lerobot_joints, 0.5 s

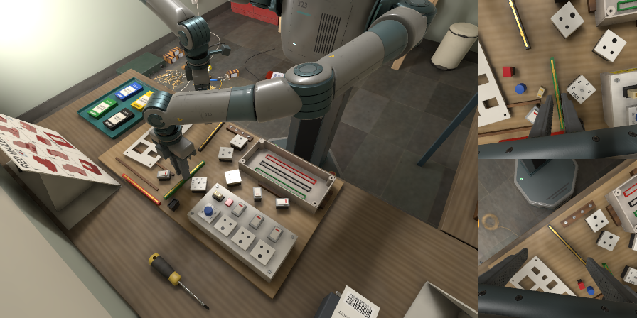R joints 111 45 -114 129 -84 74 -55, 469 -206 127, 0 0 -100, 69 72 0, 128. L joints 91 -7 -102 53 97 -81 58, 693 -118 61, 0 0 -100, 2 100 0, 19. Torso joints 709. Base. Camera 950 320 727, -48 -39 -79, -60 80 -3
{"right_j1.pos": 111.2, "right_j2.pos": 44.6, "right_j3.pos": -114.2, "right_j4.pos": 129.4, "right_j5.pos": -84.2, "right_j6.pos": 73.7, "right_j7.pos": -55.5, "right_grip.pos": 100, "left_j1.pos": 90.6, "left_j2.pos": -7.1, "left_j3.pos": -101.9, "left_j4.pos": 53.3, "left_j5.pos": 97.5, "left_j6.pos": -80.6, "left_j7.pos": 58.3, "left_grip.pos": 15, "t1.pos": 708.7, "forward.pos": 0.0, "left.pos": 0.0, "turn_left.pos": 0.0}

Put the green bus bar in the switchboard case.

{"right_j1.pos": 111.2, "right_j2.pos": 44.3, "right_j3.pos": -114.3, "right_j4.pos": 129.3, "right_j5.pos": -84.1, "right_j6.pos": 73.9, "right_j7.pos": -54.9, "right_grip.pos": 100, "left_j1.pos": 88.5, "left_j2.pos": -7.4, "left_j3.pos": -102.4, "left_j4.pos": 52.4, "left_j5.pos": 96.0, "left_j6.pos": -79.3, "left_j7.pos": 58.1, "left_grip.pos": 15, "t1.pos": 708.7, "forward.pos": 0.1, "left.pos": -0.1, "turn_left.pos": 0.0}
